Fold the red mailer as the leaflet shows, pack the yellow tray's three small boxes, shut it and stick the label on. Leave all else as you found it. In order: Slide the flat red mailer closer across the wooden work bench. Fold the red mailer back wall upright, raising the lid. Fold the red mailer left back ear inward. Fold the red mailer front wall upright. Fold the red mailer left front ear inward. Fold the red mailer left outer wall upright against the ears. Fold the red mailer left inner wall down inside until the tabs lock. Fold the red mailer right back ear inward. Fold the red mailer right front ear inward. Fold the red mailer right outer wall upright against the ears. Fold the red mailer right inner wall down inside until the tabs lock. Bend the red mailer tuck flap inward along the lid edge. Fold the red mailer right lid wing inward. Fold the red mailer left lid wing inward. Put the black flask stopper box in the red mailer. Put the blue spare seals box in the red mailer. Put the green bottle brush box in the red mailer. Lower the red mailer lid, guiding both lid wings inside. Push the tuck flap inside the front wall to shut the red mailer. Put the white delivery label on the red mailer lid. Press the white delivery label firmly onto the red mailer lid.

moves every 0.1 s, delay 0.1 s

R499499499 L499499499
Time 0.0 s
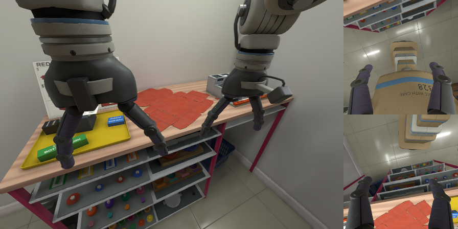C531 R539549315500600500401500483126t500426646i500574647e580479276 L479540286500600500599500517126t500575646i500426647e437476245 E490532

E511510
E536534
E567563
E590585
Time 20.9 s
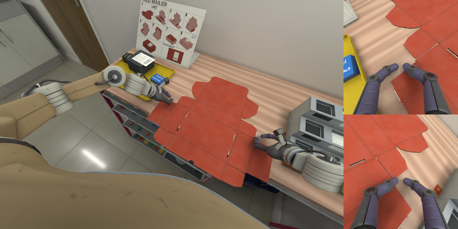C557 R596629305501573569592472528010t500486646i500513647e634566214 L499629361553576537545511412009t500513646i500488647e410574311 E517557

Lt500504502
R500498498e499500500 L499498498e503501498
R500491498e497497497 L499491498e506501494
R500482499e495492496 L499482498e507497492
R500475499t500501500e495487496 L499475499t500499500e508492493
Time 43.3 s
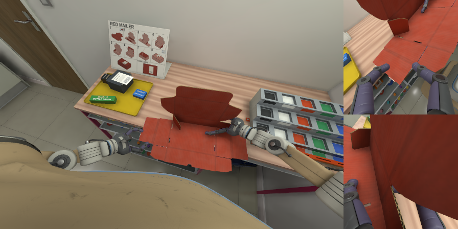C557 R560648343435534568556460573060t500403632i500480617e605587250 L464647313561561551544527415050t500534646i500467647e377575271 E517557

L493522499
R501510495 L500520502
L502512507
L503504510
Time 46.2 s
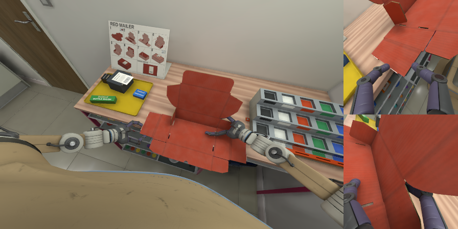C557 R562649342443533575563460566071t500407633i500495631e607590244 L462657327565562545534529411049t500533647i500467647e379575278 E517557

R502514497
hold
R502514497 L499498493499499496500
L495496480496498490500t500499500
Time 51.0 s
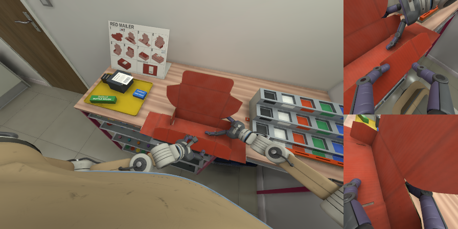C557 R561649342443533575564461566070t500408634i500494630e606590244 L532647303566564538550501413050t500533646i500466647e428606264 E517557

L454494490501501497500i500493501e450490497
L448498501501501499500i500496501e446484505
L445501508500501500500i500498501
L446502509499502500500i500499500
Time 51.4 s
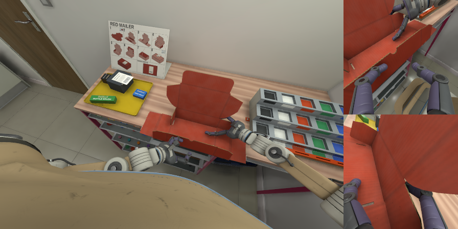C557 R561649342443533575564461566070t500408634i500494630e606590244 L514645300569562538548500412055t500533646i500461647e411603263 E517557

L446503509498502502500i500501500
L448503511498501504500
L458502515497500506500i500501500
L471502519497500506500i500501500
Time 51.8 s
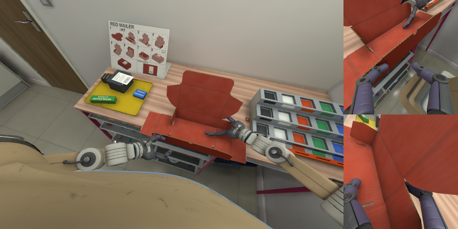C557 R562649342443534575564461566069t500408634i500494630e607590244 L492646304567565535547500411053t500533646i500464647e391591268 E517557

L491500523498500505500
L508499524498500504500i500501499
L522498518498500503500
L528498510498500504500e527514518
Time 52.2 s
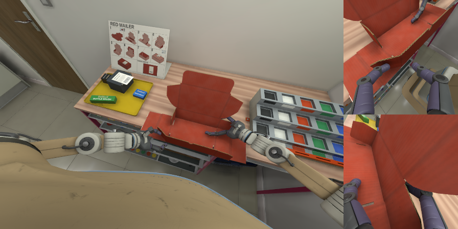C557 R562649342443534575564461566069t500408634i500494630e607590244 L490646312563570533547500412049t500533646i500468647e389587276 E517557

L529498501498500504500e528514514
L529498496498500503500
L526499492498500503500
L524498492i500501501
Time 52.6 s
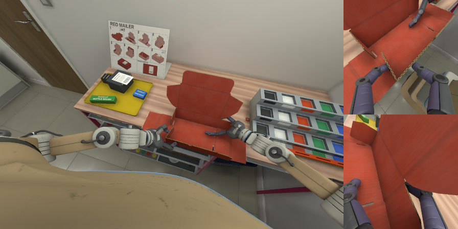C557 R561649342443534575564461566069t500408634i500494630e607590244 L502646312559574532547500412052t500533646i500465646e400593281 E517557

L522498491499501502500t500497500i500505500
L520498491499500502500t500492499i500514498
L512499494t500486497i500521495
L505499498t500491498i500515497
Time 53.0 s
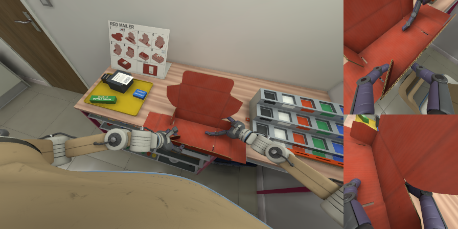C557 R561649342443534575564461566070t500407634i500494630e606590244 L509646309557576530547500412047t500531646i500468647e409598281 E517557

Lt500492499
Lt500495500i500500501
Lt500496501i500498502
hold
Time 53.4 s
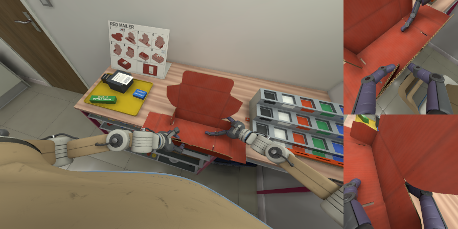C557 R561649342443534575564461566069t500408634i500494630e606590244 L511645309557576530547500412026t500523645i500480644e411598281 E517557

Lt500499500i500498501
Li500498501
hold
Lt500499500i500498500
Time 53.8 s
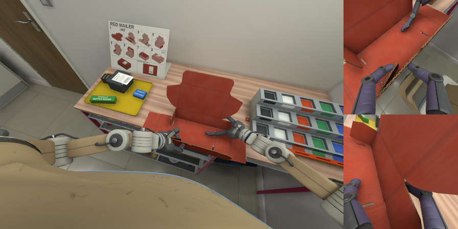C557 R561649342443534575564461566069t500408634i500494630e606590244 L510645309557576531547500412029t500523646i500477646e411598281 E517557

Lt500499500
Lt500500501
hold
hold
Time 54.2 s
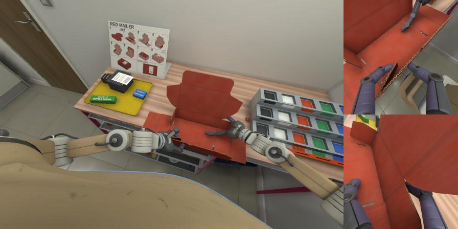C557 R561649342443534575564461566069t500407634i500494630e606590244 L510645309557576531547500412032t500524646i500475646e411598281 E517557

Rt500499501i500488490 Lt500500499
Rt500505505i500486486
Rt500511508i500486486
Rt500515509
Rt500515508 Lt500499500
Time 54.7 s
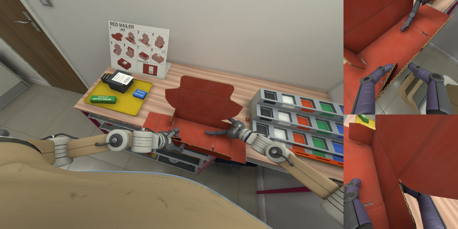C557 R561649342443534575564461567062t500407635i500486624e606590244 L510646309557576530547500412033t500524646i500475646e411598280 E517557

Rt500512507
hold
R502514499
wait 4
R502513499
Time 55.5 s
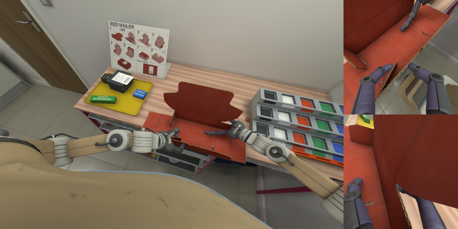C557 R561649341442534574563461567059t500409637i500485622e607589244 L510645309557576531547500412033t500524646i500475646e411598281 E517557

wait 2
L485491507501500498500
L470483514502500496500t500499500e465482506
L463475514503500495500t500502500i500498500
L466473509502500495500t500504500i500495500
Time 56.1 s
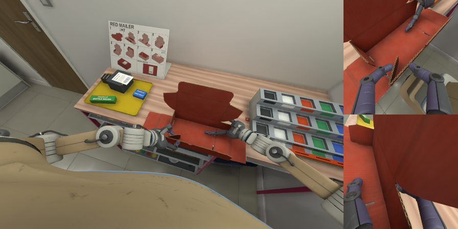C557 R561649341442534574563461567059t500409637i500485622e607589244 L503641312560574532547500412034t500525646i500475646e404595282 E517557

L479481503501500497500t500511500i500489500
hold
hold
hold
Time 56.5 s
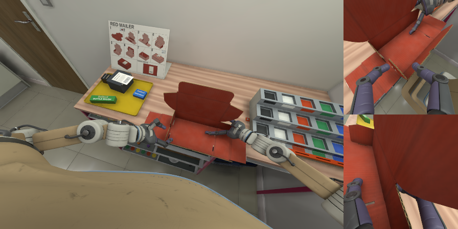C557 R561649341442534574563461567059t500409637i500485622e607589244 L496634313562571533547500412052t500535646i500466646e393588283 E517557

hold
hold
L500500501
L499500502
hold
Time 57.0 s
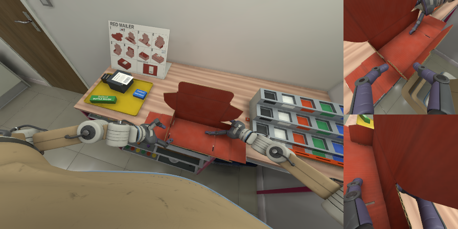C557 R561649341442534574563461567059t500409637i500485622e607589244 L496635313562571533547500412055t500536646i500464646e393588282 E517557

hold
hold
L486510494508499500500t500497500i500504500
L469521488515498501500t500488498i500517497
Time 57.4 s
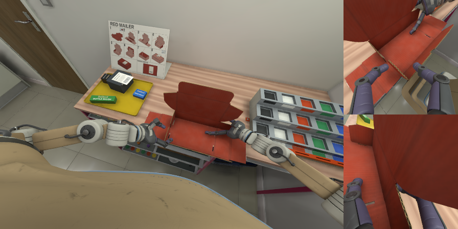C557 R561649341442534574563461567059t500409637i500485622e607589244 L495635314563570534547501412055t500536646i500464646e393588282 E517557

L457527486519497502500t500495499i500507499
L457529488521497503500t500501500i500499501
L466532491521496505500
L476537492520496507500
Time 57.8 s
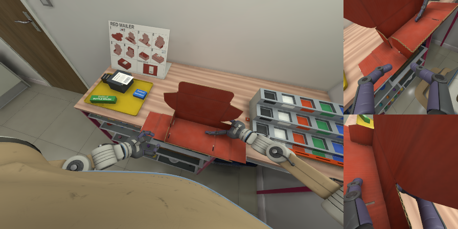C557 R562649341442534574563461567059t500409637i500485622e607589245 L479646309560561553549524416043t500531645i500471646e385587261 E517557

L486541494519496508500i500497500
L494542497518497509500
L498539503516498510500e535523487
L501532511513500510500
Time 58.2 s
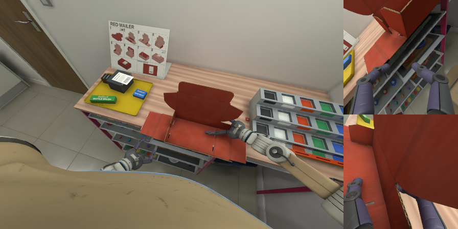C557 R561649341442534574563461567059t500409637i500485622e607589245 L474663307551550570548551429050t500533646i500467646e394593248 E517557

L504520520510502510500
L506507525506503508500
L504493518503503506500
L501483509501502504500
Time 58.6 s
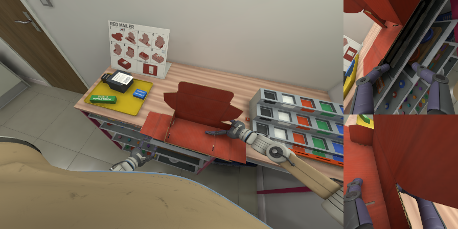C557 R561649341442534574563461567058t500410637i500485622e607589244 L475669315547546575539566435050t500533646i500467646e403599250 E517557

L499476504501504502500
L498472504501506501500
L500470502499510501500i500498501
L505468500498514502500i500497501
